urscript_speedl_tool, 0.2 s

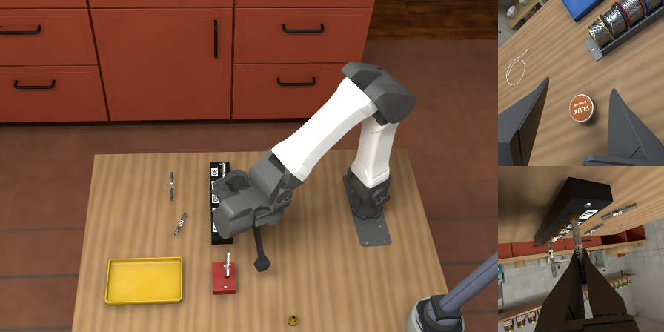R -9 1061 775, -52 58 63, -78 -1 -63, 7. L 150 1019 221, -82 57 1, 42 59 70, 75. Camera 1129, 3 76 65, 100 -4 0

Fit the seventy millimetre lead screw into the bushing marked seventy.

speedl(in_tool([0.014, -0.001, 0.011, 0.01, 0.01, 0.02]), a=5) # right
rq_move(248) # right
speedl(in_tool([0.000, 0.000, 0.000, 0.00, 0.00, 0.00]), a=5) # left
rq_move(0) # left
